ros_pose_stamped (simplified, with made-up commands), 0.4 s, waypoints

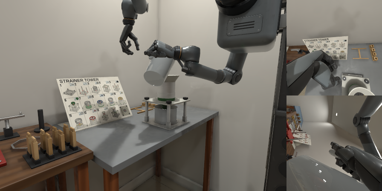R 442 140 370, 91 22 -36, 9 74 67, 0, tips 68 96 78, 25 45 62, 6 43 53, -14 42 48. L 595 35 423, -37 -40 -84, -79 -34 52, 26, tips 17 -25 123, 25 -67 125, 6 -68 124, -13 -40 66. Base. Camera -35 775 312, 60 -79 -15, -80 -61 0
right_pose: {position: {x: 0.4416, y: 0.1397, z: 0.3704}, orientation: {x: 0.228, y: 0.793, z: 0.280, w: 0.491}}
right_gripper: {position: 0.0000}
right_thumb: {thumb_x: 0.0677, thumb_y: 0.0957, thumb_z: 0.0783}
right_index: {index_x: 0.0250, index_y: 0.0446, index_z: 0.0620}
right_middle: {middle_x: 0.0056, middle_y: 0.0435, middle_z: 0.0533}
right_ring: {ring_x: -0.0136, ring_y: 0.0418, ring_z: 0.0482}
left_pose: {position: {x: 0.5948, y: 0.0352, z: 0.4231}, orientation: {x: 0.816, y: -0.501, z: -0.055, w: 0.282}}
left_gripper: {position: 0.0257}
left_thumb: {thumb_x: 0.0170, thumb_y: -0.0254, thumb_z: 0.1233}
left_index: {index_x: 0.0254, index_y: -0.0674, index_z: 0.1246}
left_middle: {middle_x: 0.0056, middle_y: -0.0678, middle_z: 0.1245}
left_ring: {ring_x: -0.0131, ring_y: -0.0401, ring_z: 0.0665}
base: {forward: 0.0000, left: 0.0000, turn_left: 0.000}

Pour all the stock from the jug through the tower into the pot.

right_pose: {position: {x: 0.4442, y: 0.1271, z: 0.3777}, orientation: {x: 0.241, y: 0.791, z: 0.289, w: 0.482}}
right_thumb: {thumb_x: 0.0664, thumb_y: 0.0952, thumb_z: 0.0793}
right_index: {index_x: 0.0250, index_y: 0.0456, index_z: 0.0595}
right_middle: {middle_x: 0.0056, middle_y: 0.0471, middle_z: 0.0523}
right_ring: {ring_x: -0.0137, ring_y: 0.0443, ring_z: 0.0470}
left_pose: {position: {x: 0.5944, y: 0.0349, z: 0.4236}, orientation: {x: 0.816, y: -0.501, z: -0.055, w: 0.281}}
left_gripper: {position: 0.0258}
left_thumb: {thumb_x: 0.0169, thumb_y: -0.0249, thumb_z: 0.1232}
left_index: {index_x: 0.0258, index_y: -0.0681, index_z: 0.1246}
left_ring: {ring_x: -0.0132, ring_y: -0.0402, ring_z: 0.0663}
